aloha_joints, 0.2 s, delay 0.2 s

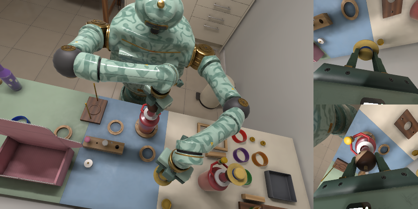R joints 127 4 -87 100 -100 110 -76, 377 55 1039, -1 0 -100, 67 74 -1, 52. L joints 113 26 -86 75 128 -110 55, 628 131 1011, 16 -10 -98, 50 86 0, 39. Torso joints 229. Base. Camera 735 -12 1678, -50 11 -86, -11 98 18
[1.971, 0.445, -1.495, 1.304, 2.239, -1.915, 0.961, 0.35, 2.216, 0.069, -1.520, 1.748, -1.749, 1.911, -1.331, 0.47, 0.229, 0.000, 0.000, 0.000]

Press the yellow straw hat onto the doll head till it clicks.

[1.970, 0.446, -1.496, 1.307, 2.238, -1.914, 0.962, 0.26, 2.225, 0.068, -1.517, 1.740, -1.744, 1.920, -1.339, 0.38, 0.230, 0.000, 0.000, 0.000]
